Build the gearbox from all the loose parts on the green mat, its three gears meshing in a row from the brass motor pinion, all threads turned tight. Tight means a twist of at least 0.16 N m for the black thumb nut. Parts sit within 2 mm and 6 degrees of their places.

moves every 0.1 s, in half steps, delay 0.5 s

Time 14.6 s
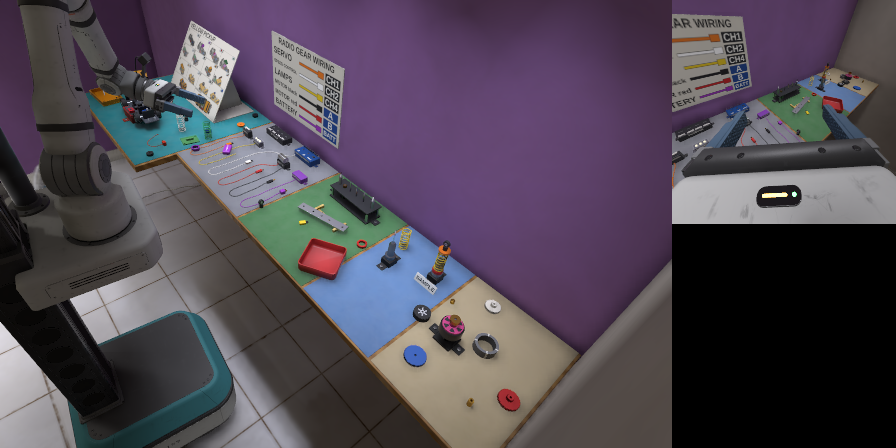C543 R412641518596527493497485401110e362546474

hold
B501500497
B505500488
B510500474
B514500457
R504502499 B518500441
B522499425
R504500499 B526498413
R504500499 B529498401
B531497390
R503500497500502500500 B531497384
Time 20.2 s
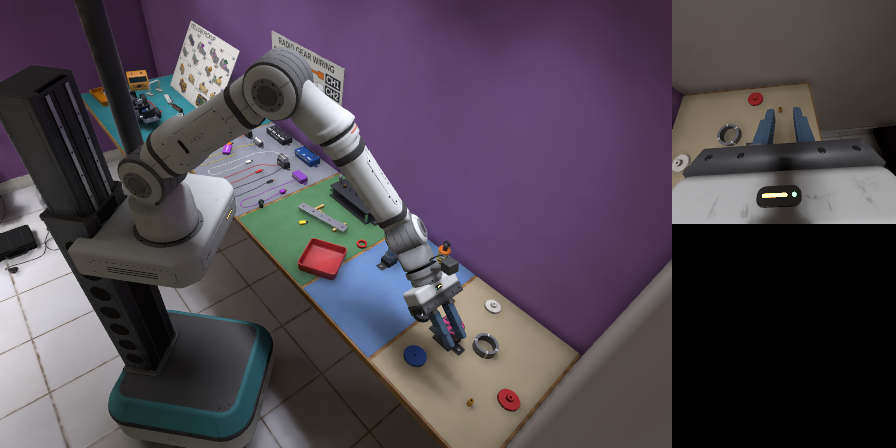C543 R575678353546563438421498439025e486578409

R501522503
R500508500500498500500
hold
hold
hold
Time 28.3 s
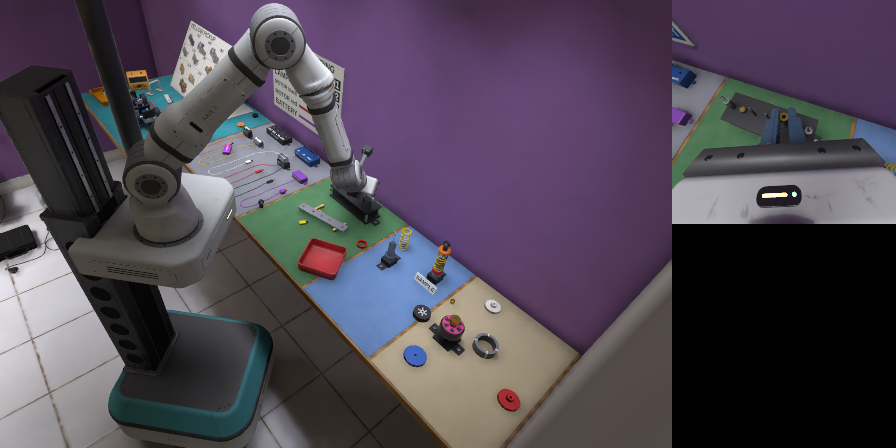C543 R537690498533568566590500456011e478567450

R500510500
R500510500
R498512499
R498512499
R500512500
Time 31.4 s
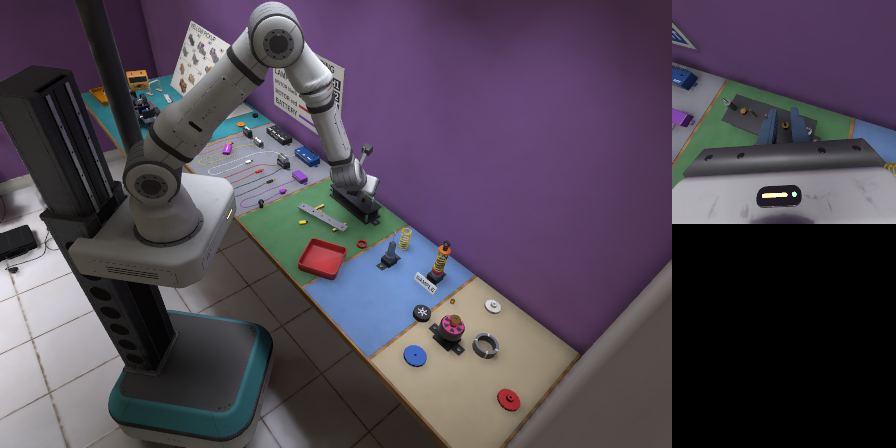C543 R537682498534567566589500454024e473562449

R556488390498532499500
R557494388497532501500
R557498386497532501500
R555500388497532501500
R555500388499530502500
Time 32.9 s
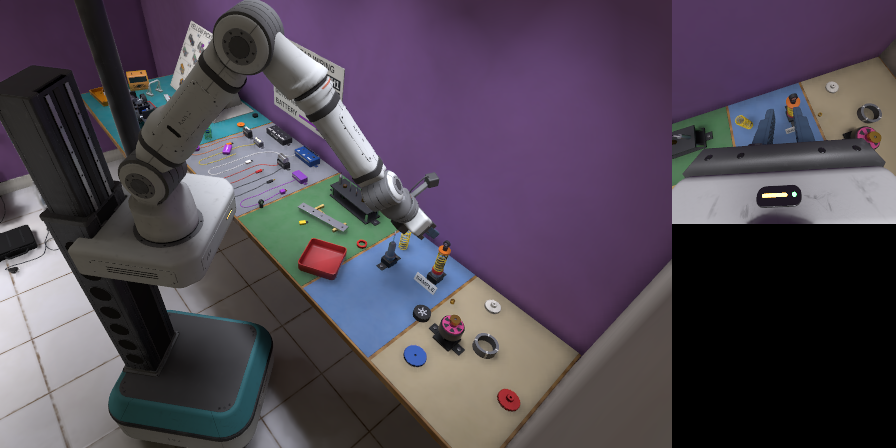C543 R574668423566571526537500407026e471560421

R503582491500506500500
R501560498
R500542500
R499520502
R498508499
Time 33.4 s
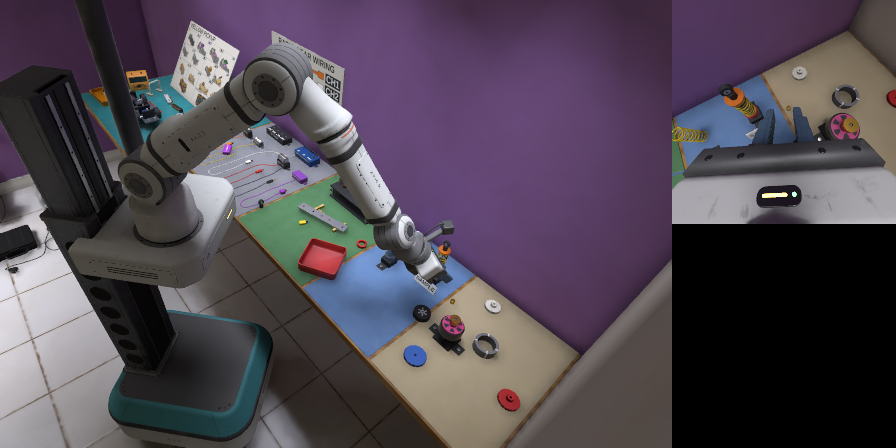C543 R581689408567572516523500403026e484574414

hold
hold
hold
R511506504
R525514506500500500494
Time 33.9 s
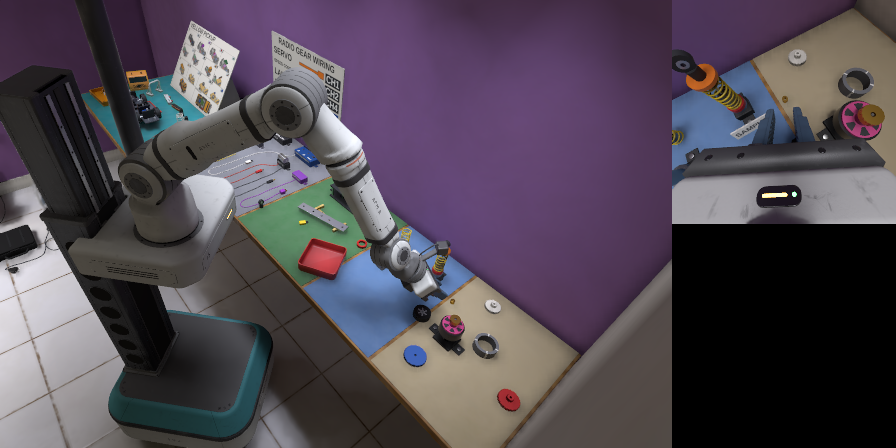C543 R581698407568572515521500402026e489581413

R540524507
R546528507
R542532506
R536536506
R525534506
R515528505
R508518503
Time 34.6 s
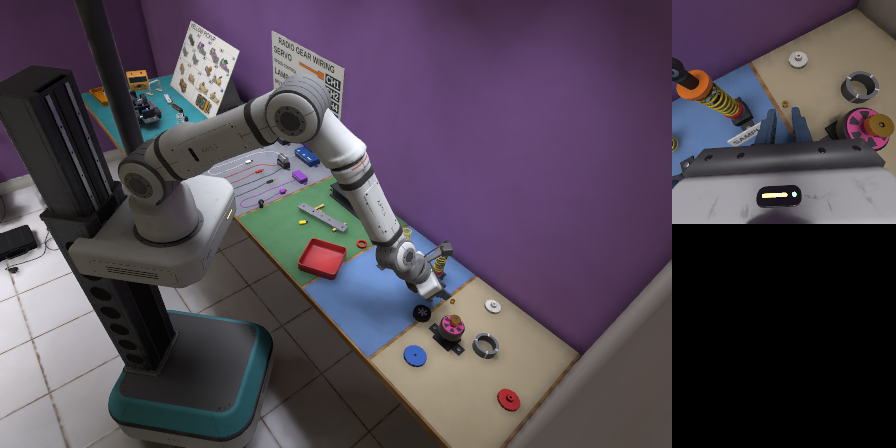C543 R587702408568572515522500402020e493587414

hold
R502502501
R500500500
R500500500500502500488
hold
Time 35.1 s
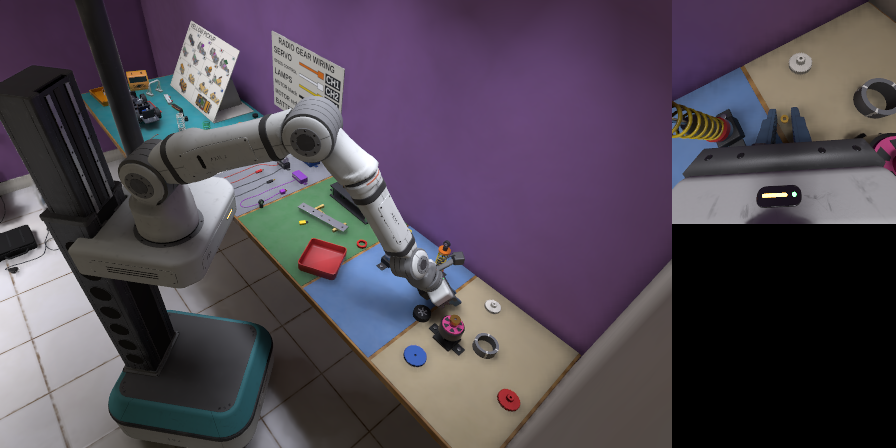C543 R594710410568572515521500402020e498595414

hold
hold
hold
hold
R500500500500498500497
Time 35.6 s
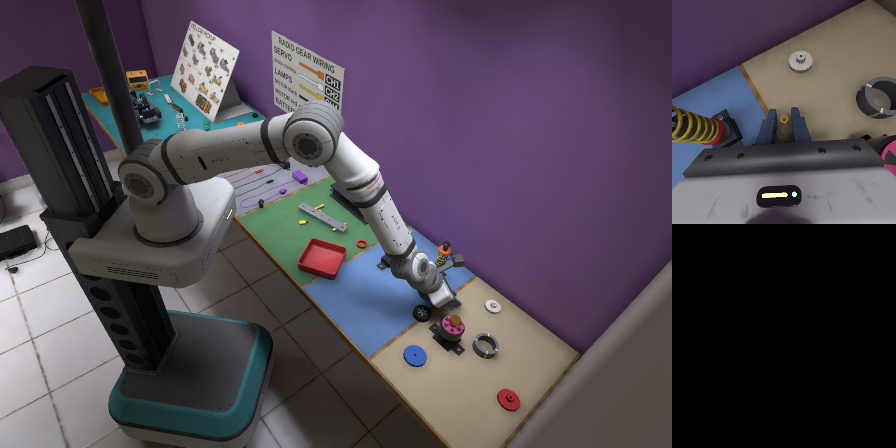C543 R594711410568572514521500402019e498595414

R500500500500498500497
R500500500500500500497
R498500499500502500497
R500500500500500500497
R500500500500500500497
R500500500500500500497
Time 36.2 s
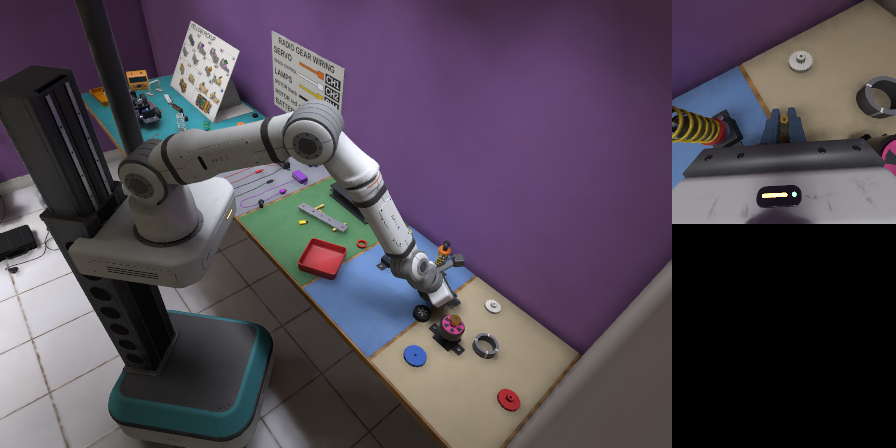C543 R594711410568572515521500402011e498596414

R498500499500500500497
R500500500500500500497
R500500500500500500497
R500500500500500500497
R500490500500500500497
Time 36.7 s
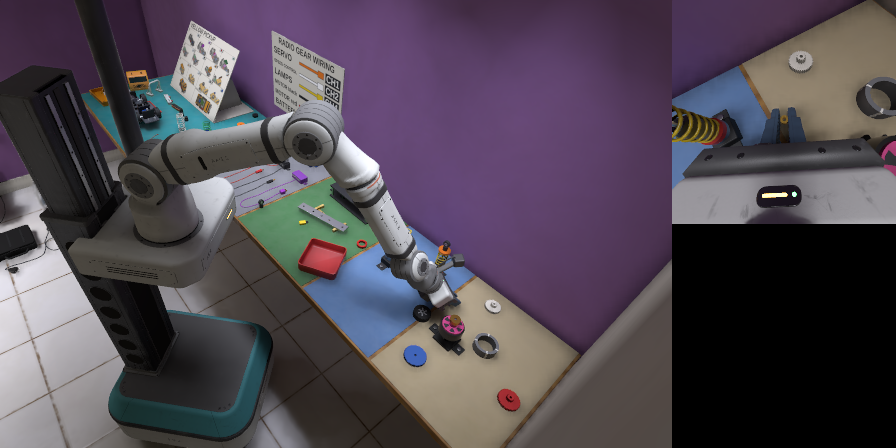C543 R594711410568572515521500402011e498595414

R500472500500500500497
R500446500500500500497
R500424500500498500497
R500406500500498500497
R500392500499498502497
R495384509500496500497
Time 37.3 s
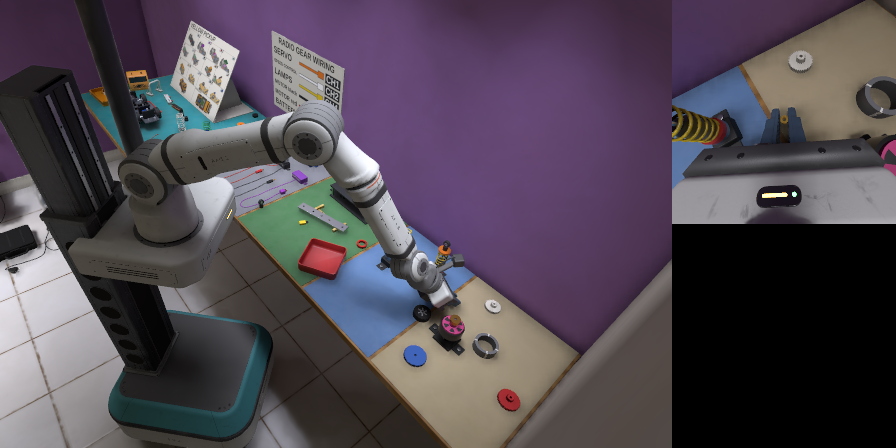C543 R594710410568572515521500402011e497594414

R487384521500494500497
R473398544500490500497
R459416566500488500497
R445440587500484500497
R438462597500480500497
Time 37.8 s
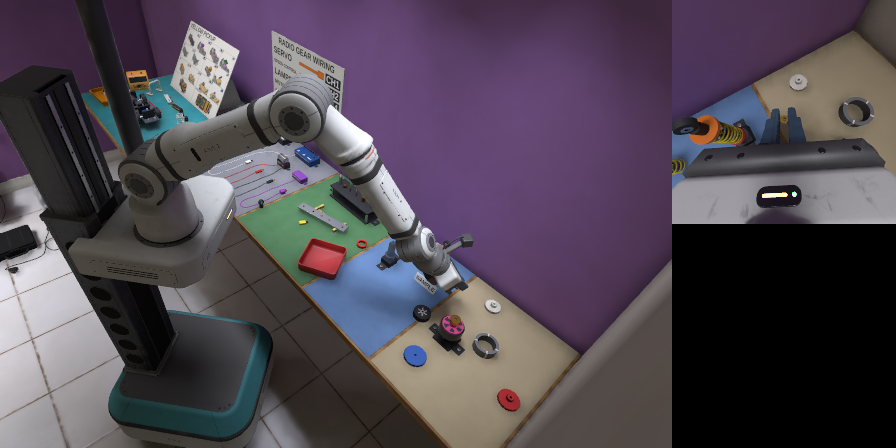C543 R594688410567572515522500403011e488579416

R434480602499478502497
R433494604499478502497
R433498606500478500497
R431500605502478501497
R431500604502476501497
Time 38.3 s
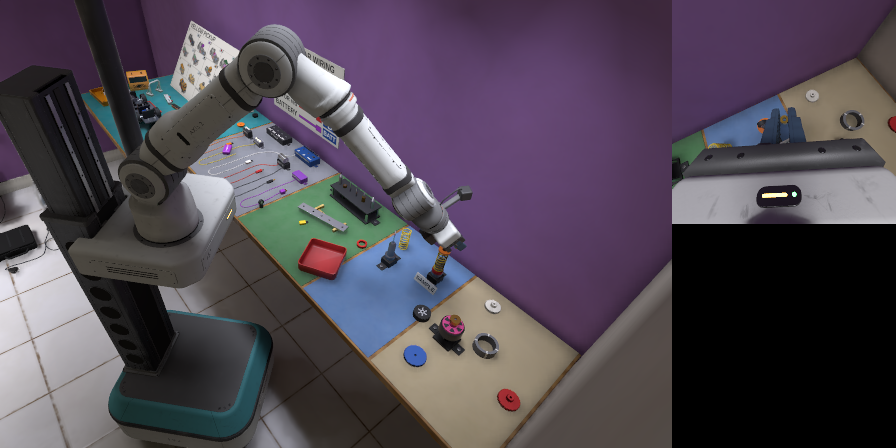C543 R585666425566572522532500405011e475563424

R431502604500474500497
R431502604500474500497
R431500605500474500497
R431500605502474501497
R431502605502472501497
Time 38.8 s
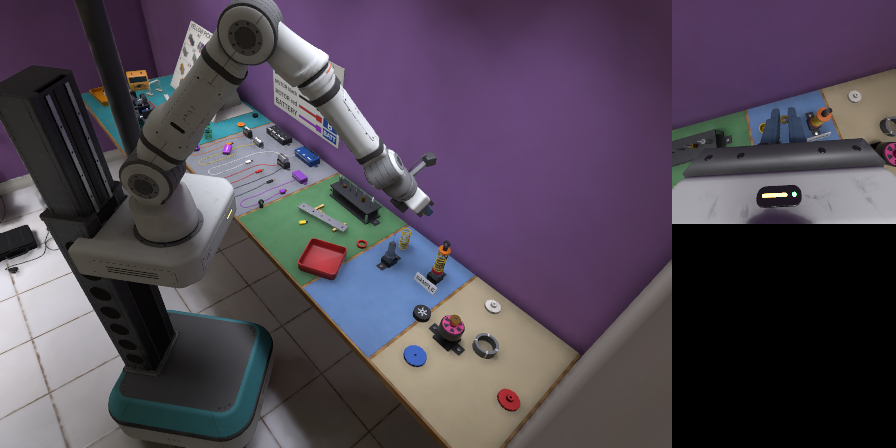C543 R568665451560572534549500413011e467555434

R431508604501472503497
R432516602499472502497
R434532596500472500497
R439552587502474501497
R455568565502480501497
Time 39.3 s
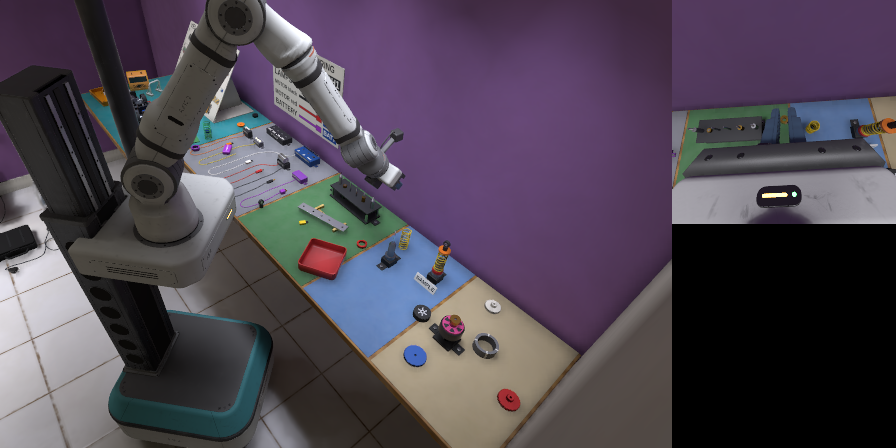C543 R551665477552572547567500426011e461552443

R474574540500488500497
R488566517500494500497
R494550504500496500497
R500530500502498501497
R501514498500500500497
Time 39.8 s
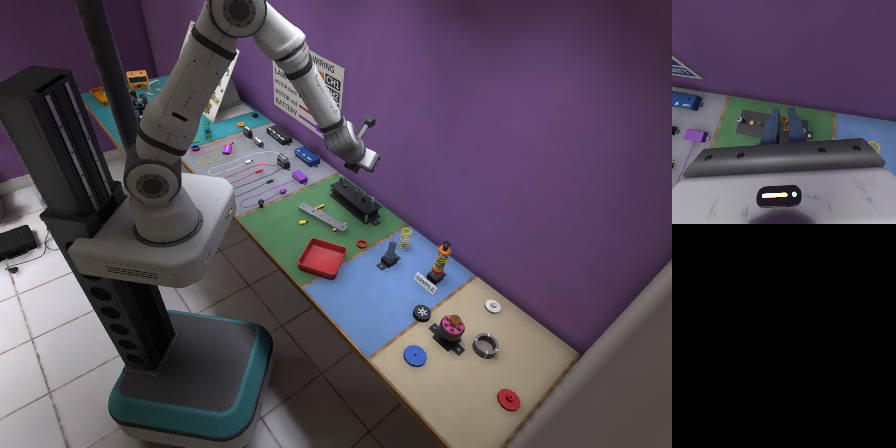C543 R535673501539572557583500443011e463555453

R500504500500500500497
R498500499500500500497
R500498500500500500497
R500498500500500500497
R500498500500500500497
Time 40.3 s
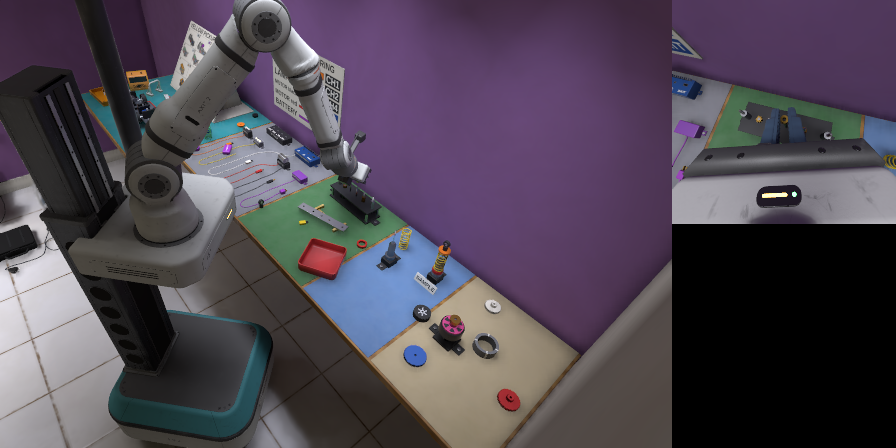C543 R532686505536572559585500447011e471561456

R500502500500500500497
R500506500500500500497
R500510500501500498497
R498510499501500498497
R498512499500500500497
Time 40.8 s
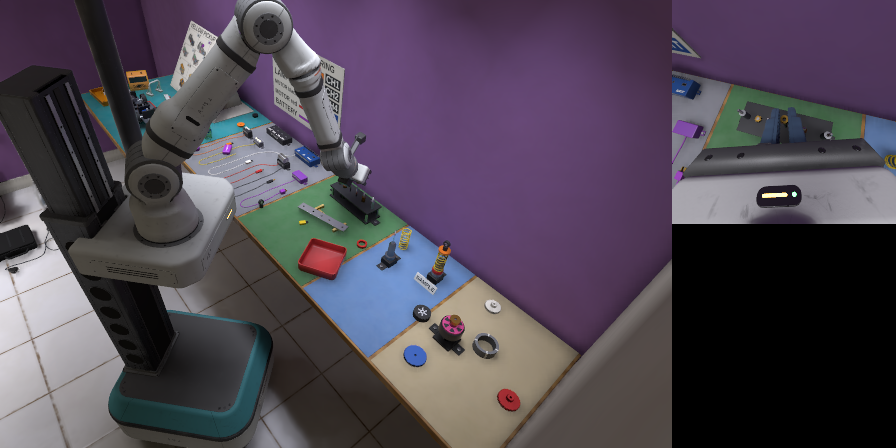C543 R532686505536572559585500447011e471561456

R500512500500500500497
R500512500500500500497
R500510500500500500497
R500510500500500500497
R500510500500500500497
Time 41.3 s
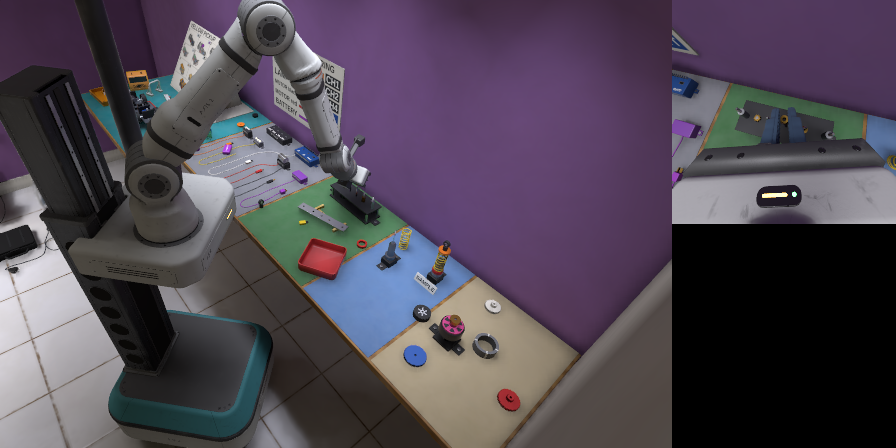C543 R532688504537572559585500447011e472562457

R500512500
R500512500500500500497
R500512500
R500510500
R500510500
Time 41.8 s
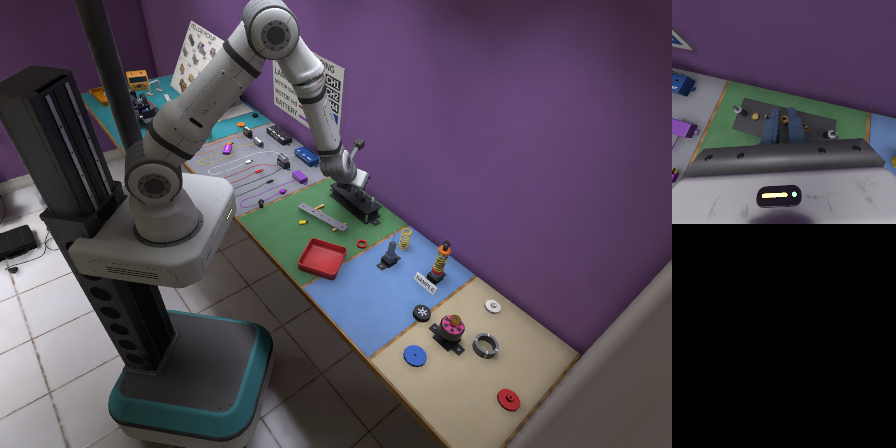C543 R532691504537572559585500447011e474564457

R500510500
R500512500
R498512499
R498512499
R498510499
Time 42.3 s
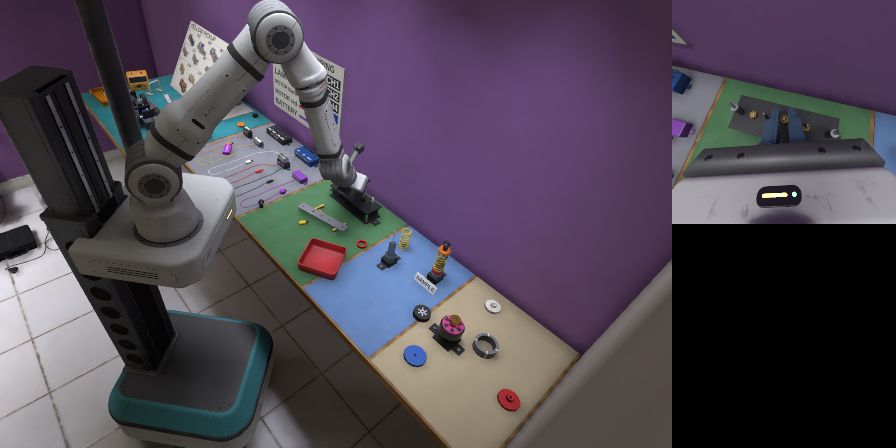C543 R532694504537572559585500447011e476566458

R500510500
R500510500
R500510500
R500508500
hold
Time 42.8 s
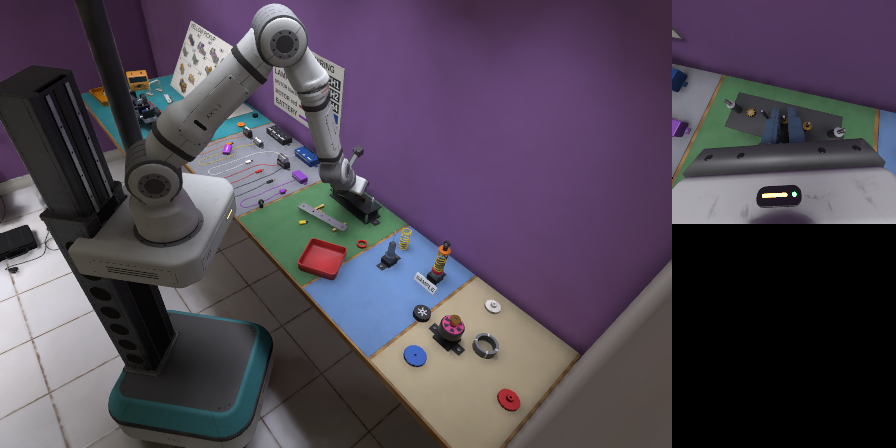C543 R532697504537572559585500447010e478569459

hold
R500500500500500500507
hold
hold
hold
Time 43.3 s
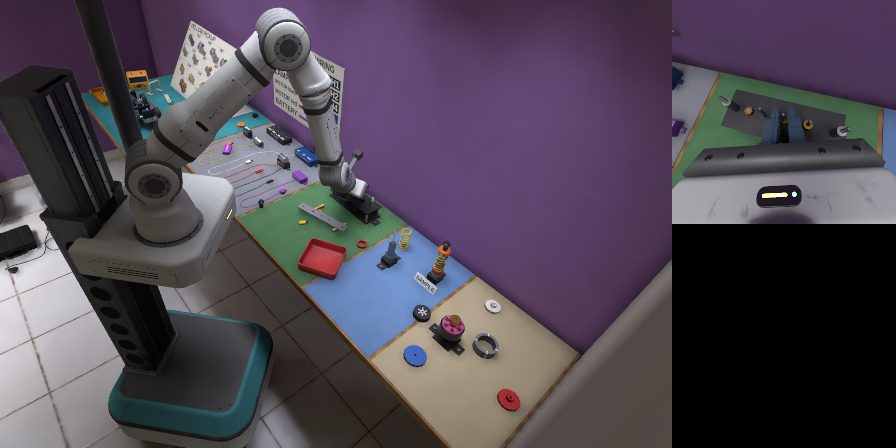C543 R532699504537572559585500447010e479570459

R500496500
R500482500
R498462499
R498440499
R500422500500500500510
R503404499
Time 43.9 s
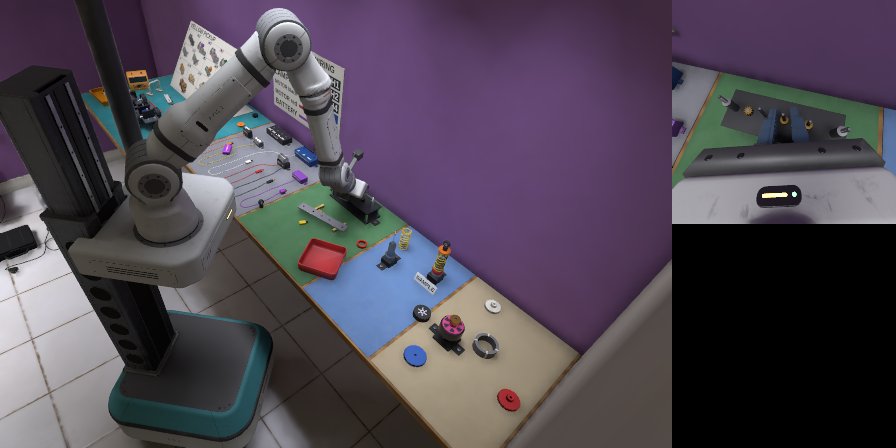C543 R532699504537572559585500447017e479570459

R505396491
R521404469500506500500
R542422444499512502500
R560448423499516502500
R567468413499518502500
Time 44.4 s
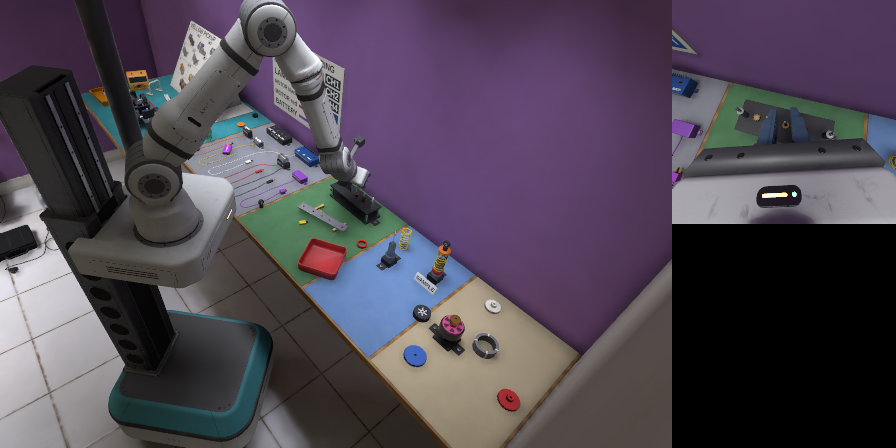C543 R532684504537572559585500447020e469560455

R569484407500518500500
R572494406498518499500
R570498405498520499500
R571500408500520500500
R569500407500518500500
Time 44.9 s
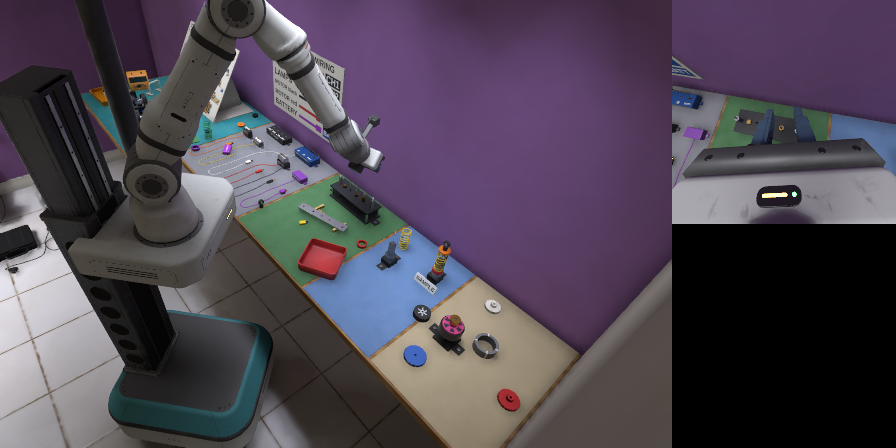C543 R543666490542572555580501439027e461552446

R570500405497516501500
R570500405497516501500
R570500405500516500500
R569500407500516500500
R569500407500514500500
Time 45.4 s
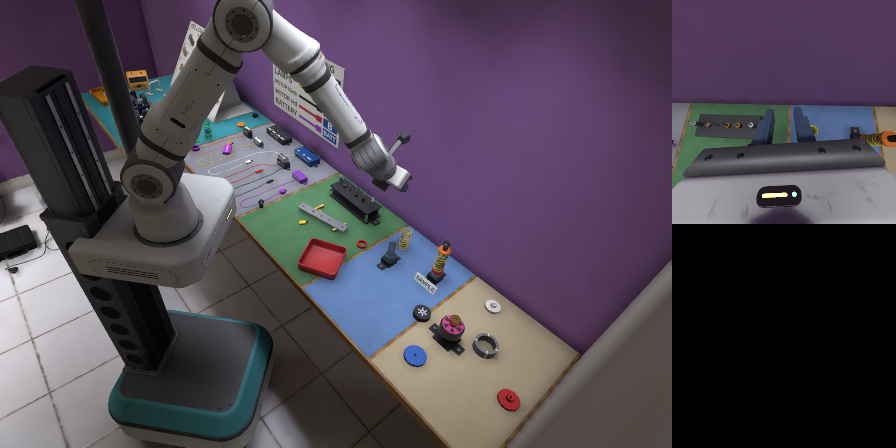C543 R560665467550572548569501428027e467555437

R569500407498514499500
R570500405498514499500
R567500407498514499500
R567502407500512500500
R567512408500512500500
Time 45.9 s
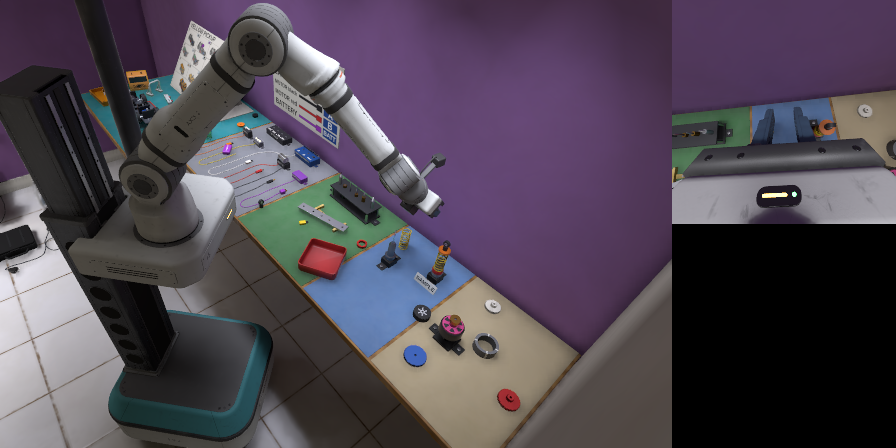C543 R578665443555573541559501419027e475562427

R567524408500510500500
R562544417498508499500
R554562427498508499500
R541582446
R528592461500504500500
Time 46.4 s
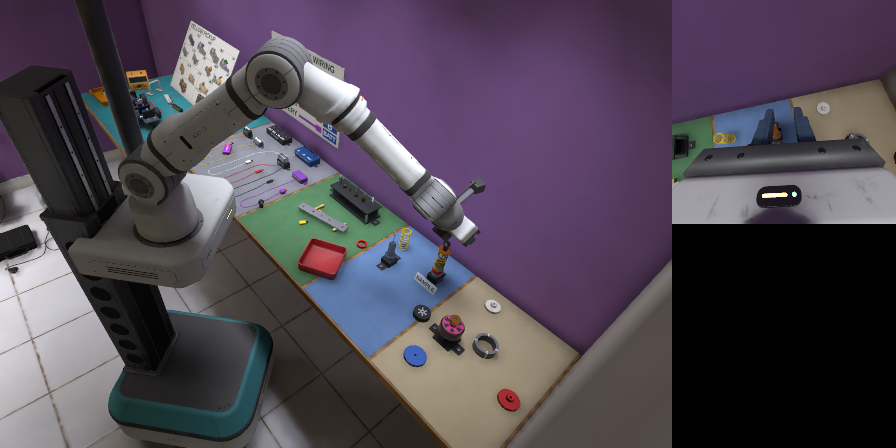C543 R595666420558574534550501413027e484573417

R513588479
R504576493500500500500
R500556500
R500540500
R500520500
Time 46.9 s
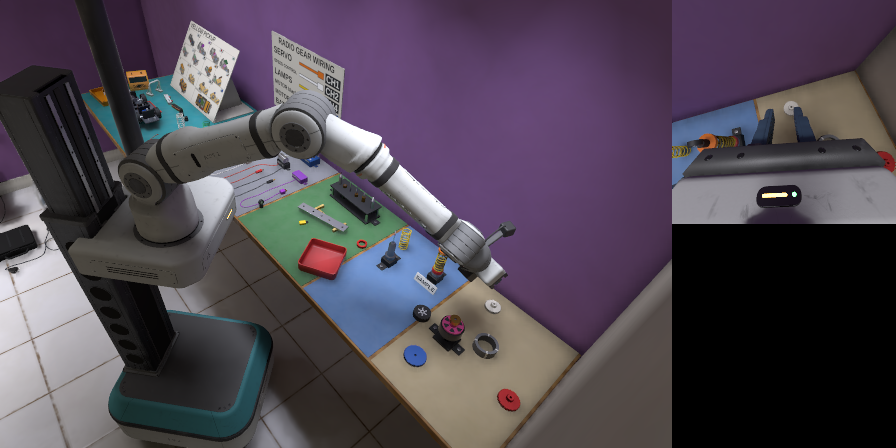C543 R607683403559574531545501411027e495593409

hold
hold
hold
hold
R511506506
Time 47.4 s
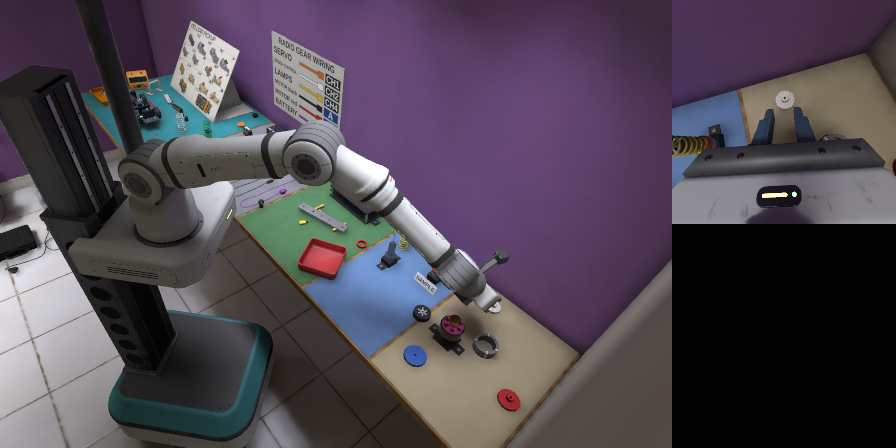C543 R608697402559574531545501411027e499602407

R521514511500500500494
R536524518
R542526520498500499500
R540532518
R533534515
R523534512
R516526508
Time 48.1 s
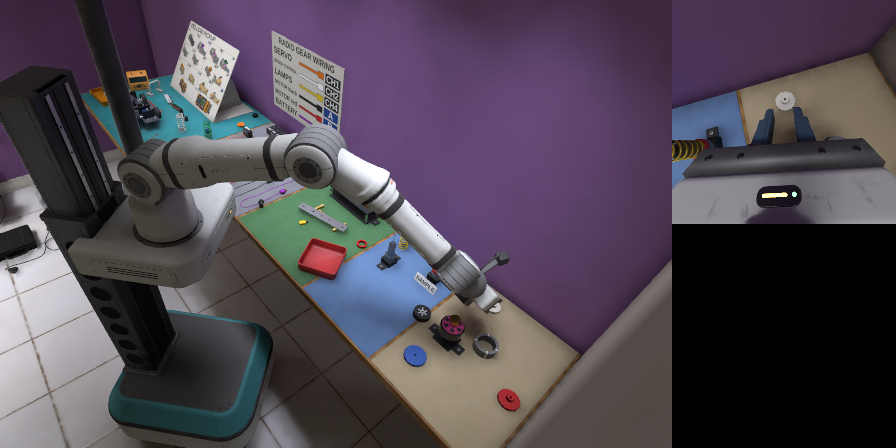C543 R611699404559574531545501411027e501607408

R508518503
R502510501
hold
hold
hold
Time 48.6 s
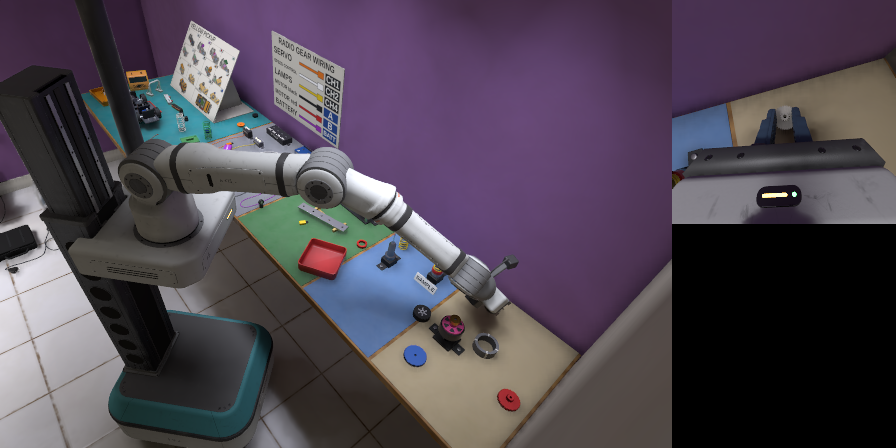C543 R619707408559575530546500411021e505620410

R500498500500500500487
hold
hold
R500500500
hold
hold
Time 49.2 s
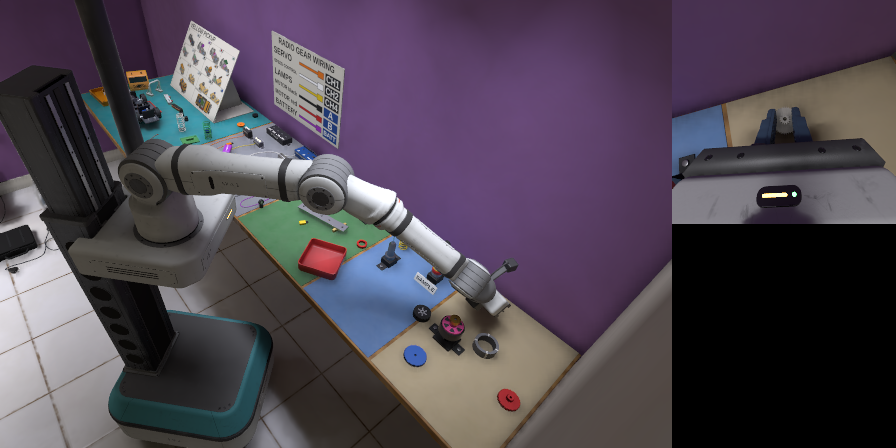C543 R620709408560574530545500411021e505622410

R500500500500500500496
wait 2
R498482499
R500460500501504498500
R501434498501508496500
R500420500501510496500
R503400499502512494500
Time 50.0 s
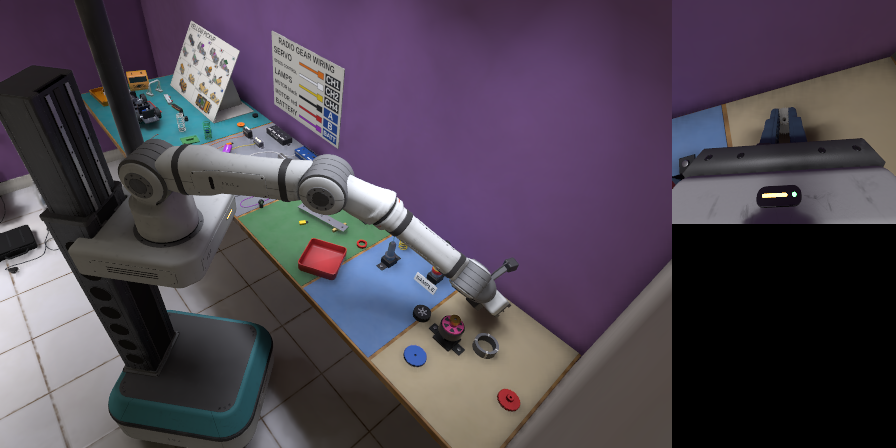C543 R620708408560574530546500411012e505622410

R500388500504516493500
R490384509505520491500
R479392525506522494500
R459410545509524499500
R444432561510524501500
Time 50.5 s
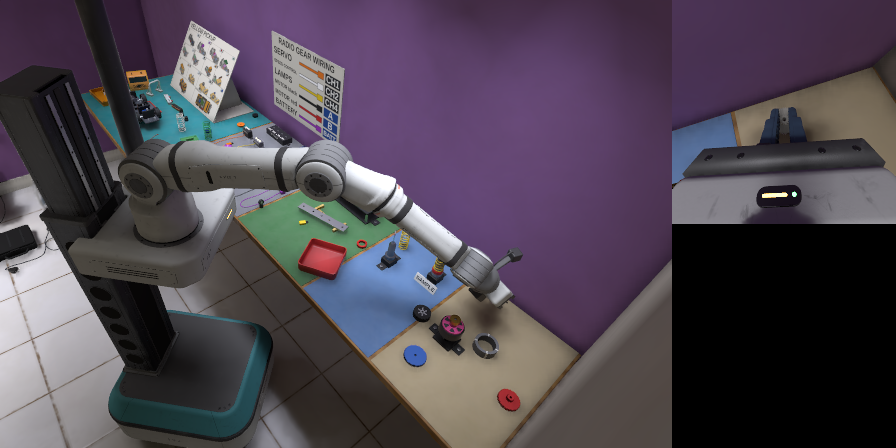C543 R620695408563573528541499409012e502608412

R431456574509522505500
R425474580510520508500
R421488583509518510500
R421496583508518509500
R421500585506516508500
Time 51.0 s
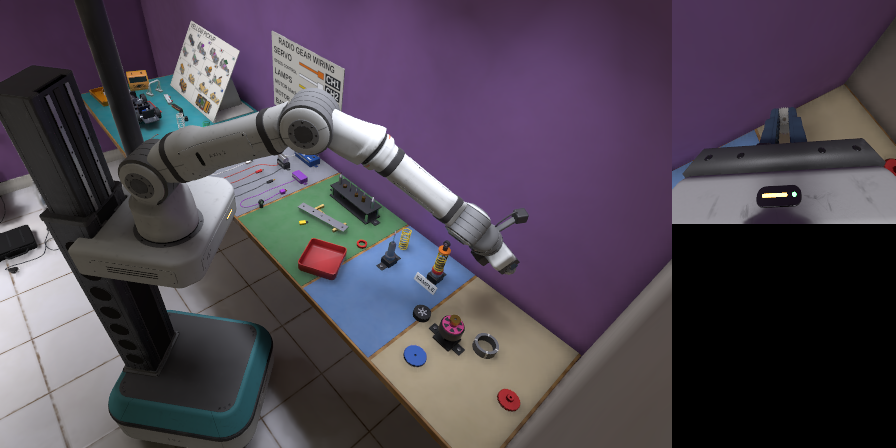C543 R615670413570568519523504403012e492583419

R421502585504514508500
R420502583502512507500
R420502583502512507500
R421504585503512505500
R421504585501512504500
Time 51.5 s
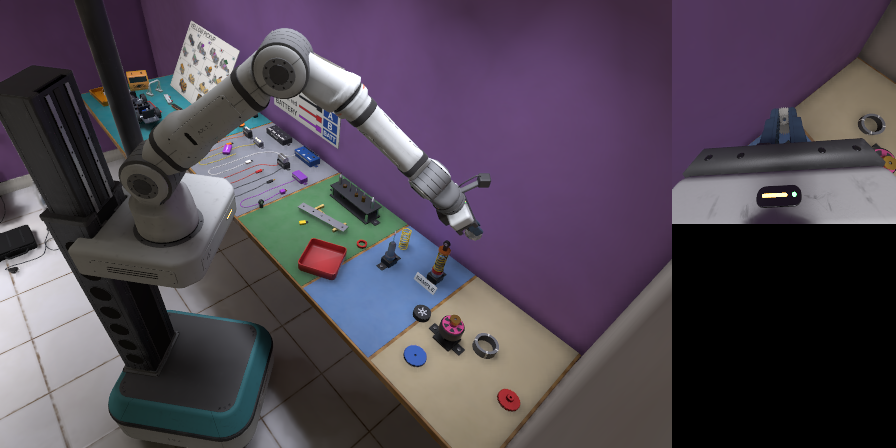C543 R596665434569571512505512401012e480566432

R421502585499510504500
R419500585499508502500
R421502583499508502500
R421502583499506502500
R423502584500506500500
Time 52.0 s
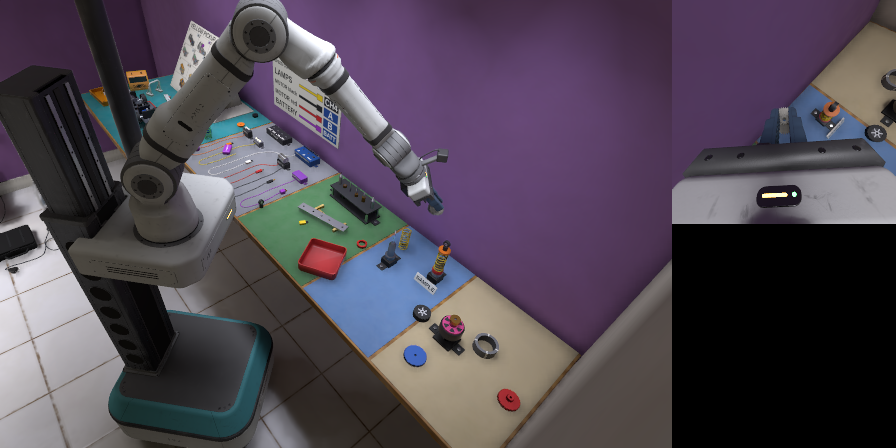C543 R576665455566575506493514401012e469557444

R421500583498504499500
R423500584496504499500
R423502586496502499500
R423510586497504497500
R426518583497504497500
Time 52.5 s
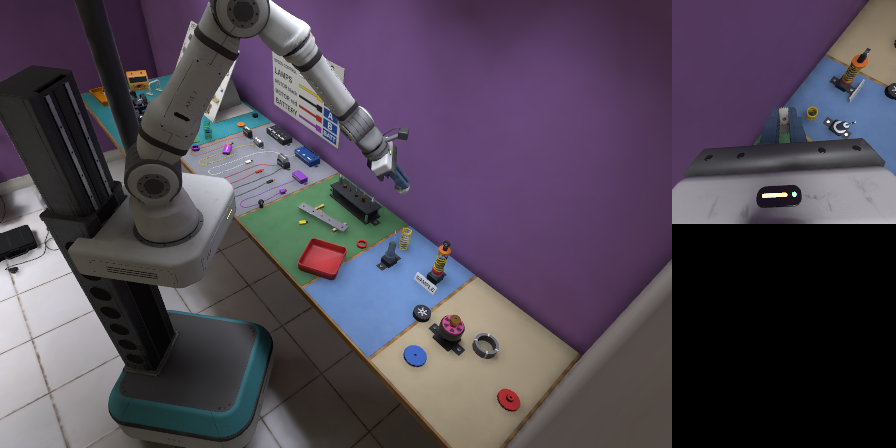C543 R556665476565576501486513402012e458552455

R431538574494506500500
R440554564491508501500
R458566543489508503500
R475568523491508503500
R490556505492508504500
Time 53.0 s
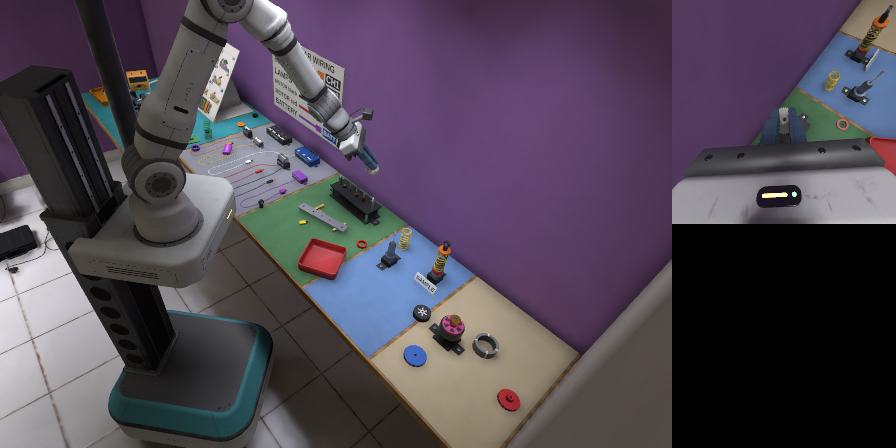C543 R537666497567574496483510402012e449551466

R498542499495506503500
R499522497
hold
R500498500
hold
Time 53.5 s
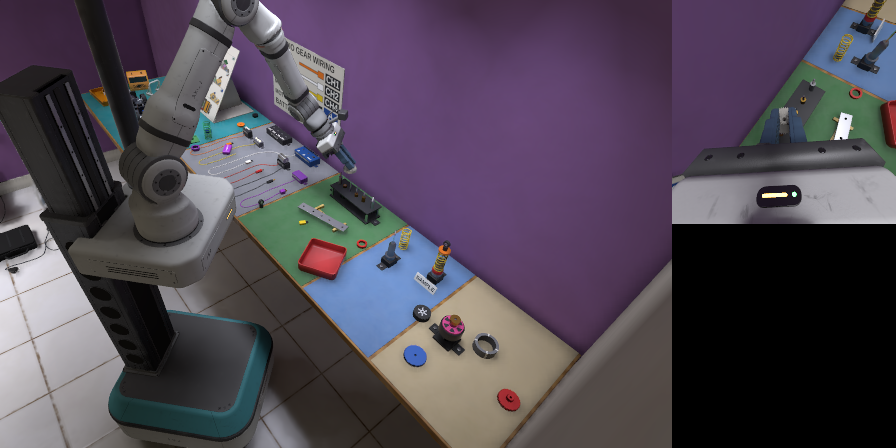C543 R525680509565574485476502403012e452560481

hold
hold
hold
R503502499500498500500
hold
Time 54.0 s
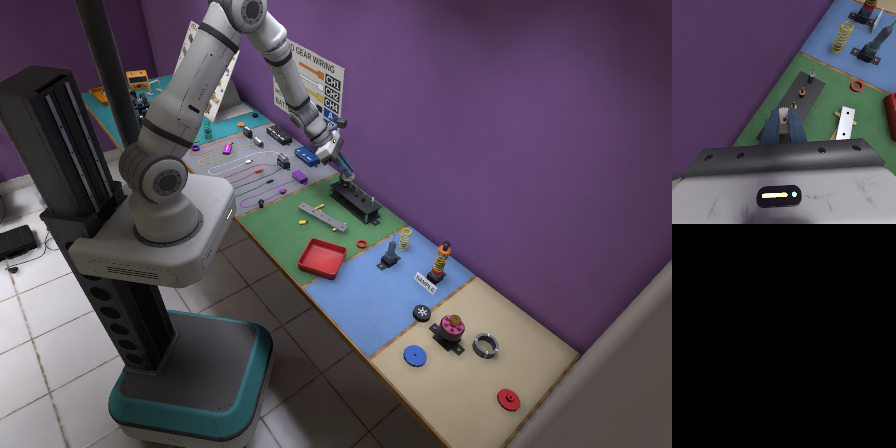C543 R525684509564575483474500403012e454562483

R505504497500496500500
R504502499500496500500
R505502497500496500500
R504502499500496500500
R504502499500496500500
R504504499500496500500
R505504497500496500500
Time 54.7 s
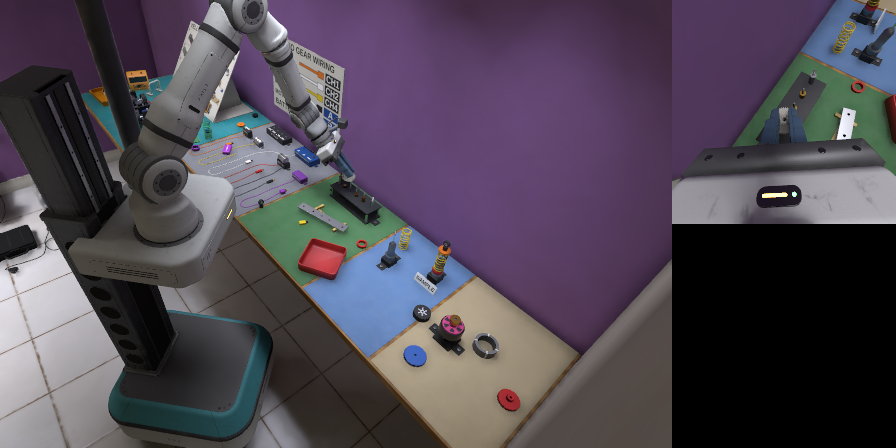C543 R526685508565575484476500403012e455562483

R505504497500496500500
R503506497500496500500
R503510499
R500512500
R500512500
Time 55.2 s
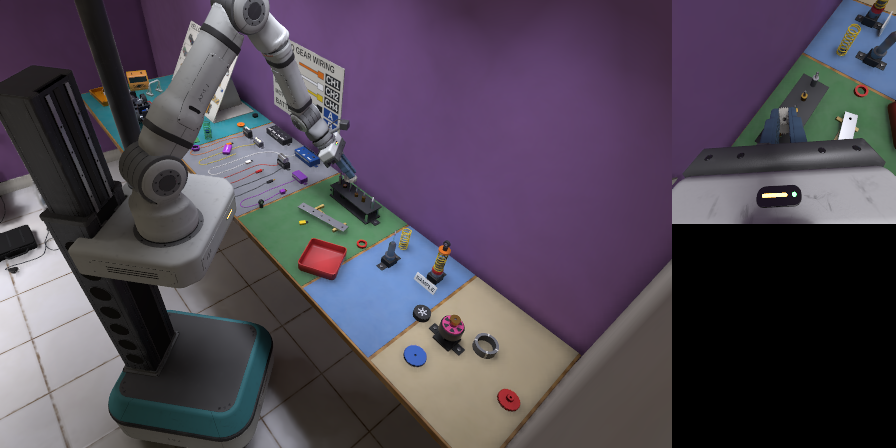C543 R527686508565575486480500402012e456562482

R500512500
R500512500
R500512500
R500510500
R500510500
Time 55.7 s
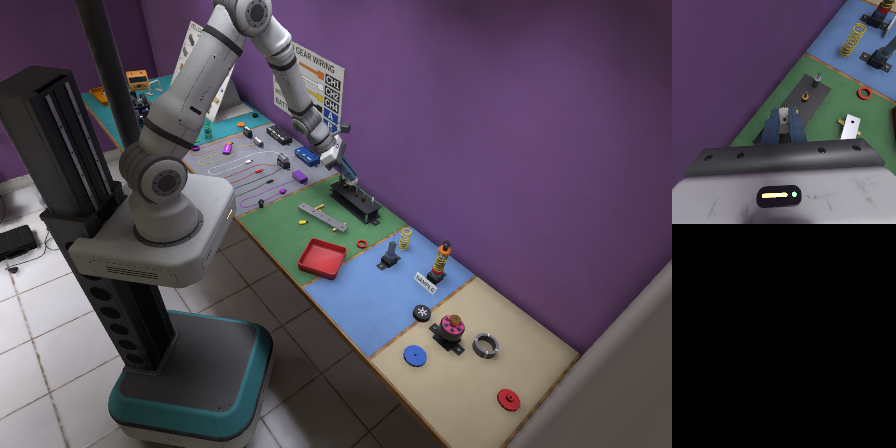C543 R528688508565575488482500402012e457563483

R500512500
R500512500
R500512500
R500510500
R500512500
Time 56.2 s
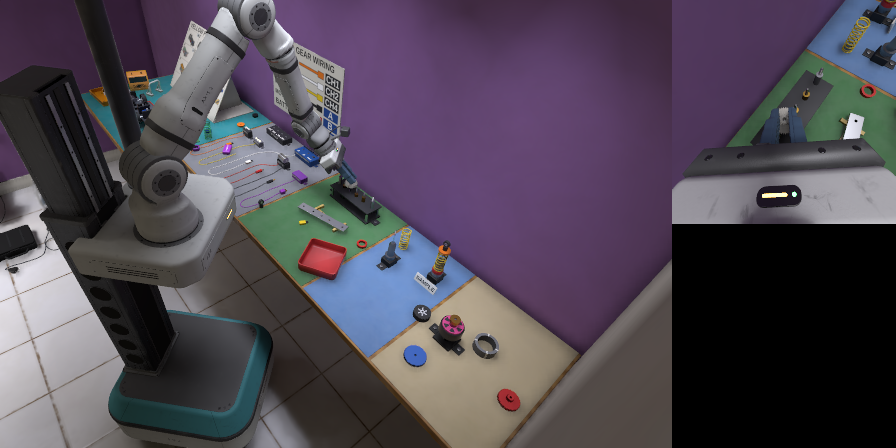C543 R528691508566575488482500402012e458565484

R500512500
R500512500
R500510500
R500510500
R500508500
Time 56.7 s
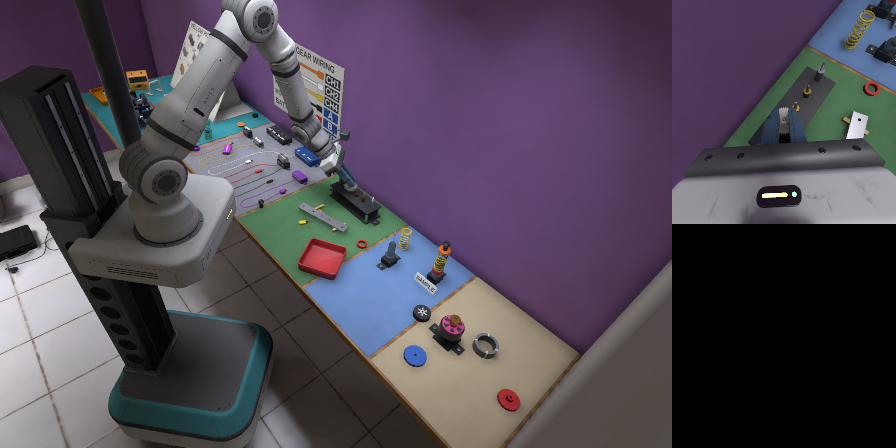C543 R528694508566575488482500402012e460567486

R500506500
R500504500
hold
hold
R500500500500500500510
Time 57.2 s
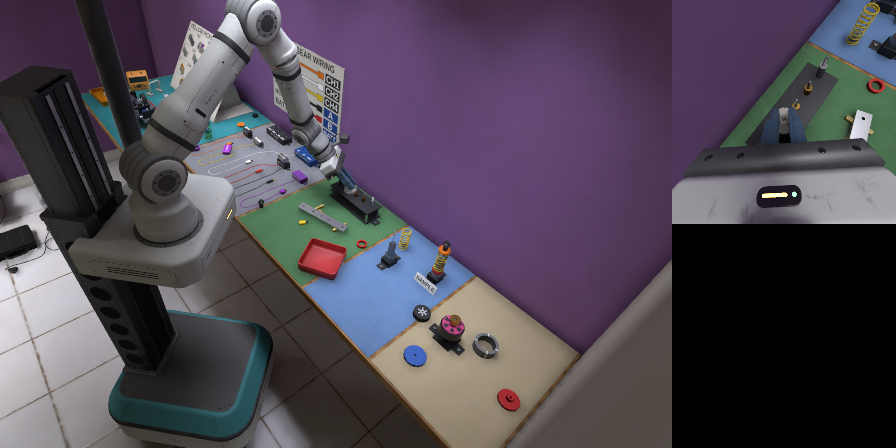C543 R528697508565575488482500402012e461569487

R500500500500500500506
hold
hold
R500490500
R500472500
R498448499
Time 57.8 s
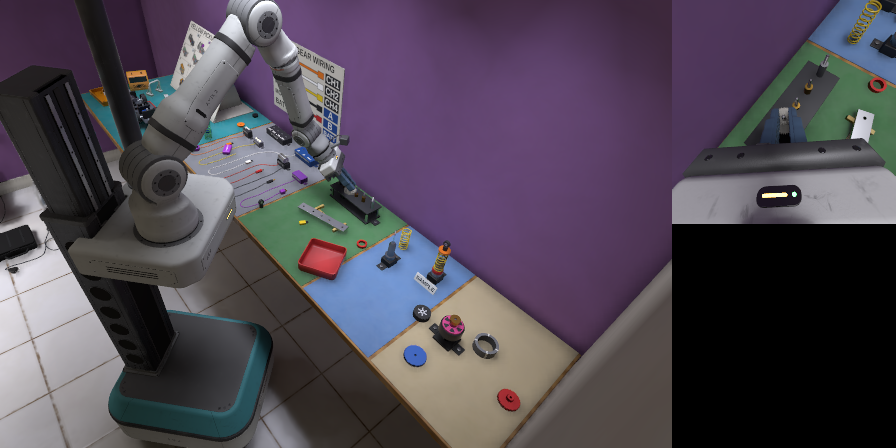C543 R528697508566575488482500402016e461570487

R498426499
R501410496500500500509
R505396491
R515400469500506500500
R529418438500512500500
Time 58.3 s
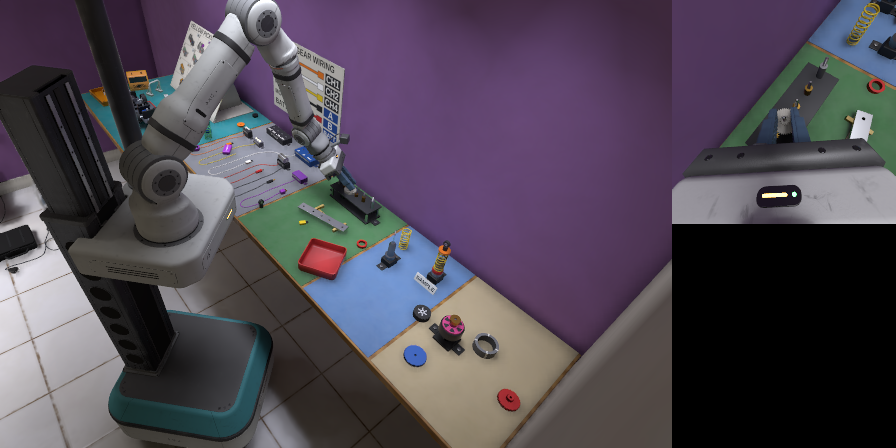C543 R528694508566575488482500402018e459566485

R543446411500518500500
R551470397500522500500
R553484391498524499500
R554494389498524499500
R552498389500524500500
